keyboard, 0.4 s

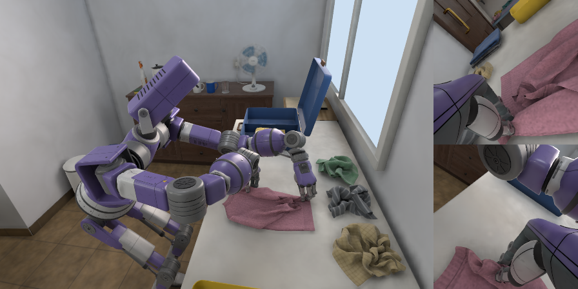R 81 664 801, -2 100 -5, 30 5 95, 1, tips 15 36 126, 22 51 126, 3 52 127, -13 48 122. L 284 668 733, 14 99 -7, -4 7 100, 0, tips 15 -39 125, 21 -53 127, 2 -48 126, -12 -47 122. Base. Camera 690, -4 49 87, 100 7 0

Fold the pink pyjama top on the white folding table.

R> d3 r3 w14 x1 L> d3 r3 w16 q1
